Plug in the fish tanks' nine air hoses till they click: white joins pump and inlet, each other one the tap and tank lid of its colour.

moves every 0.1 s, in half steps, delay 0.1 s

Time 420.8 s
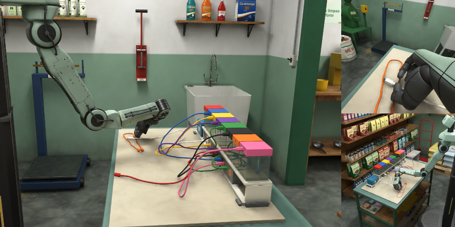C514 R455644685453588498486495599005t522539629i524574631m508553589r487549579e418600613

R496538499
R500522500
R500510500
hold
R499508502500500500500
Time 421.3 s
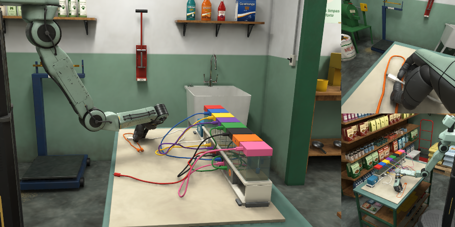C514 R454650685453588498487495599004t523540628i524574631m508553589r487549579e416601613

hold
Ri500499499
Rt499503499i500496498m500500498r500500498
Rt500506498i501494497m500500496r500500496
Rt500510496i501491496
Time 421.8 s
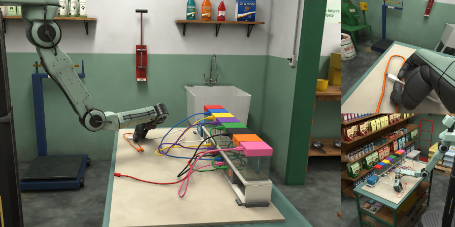C514 R454650685454589498487496599003t523540628i524571629m508553588r487549578e416601613

R499506502t501518491i503485492m500500496r500500497
R500504503t503527485i505480488m500500496r500500497
Rt503526485i504482489m500500496r500500497
Rt503527484i504482489m500500496r500501497
Rt503527484i504481489m500500496r500501497
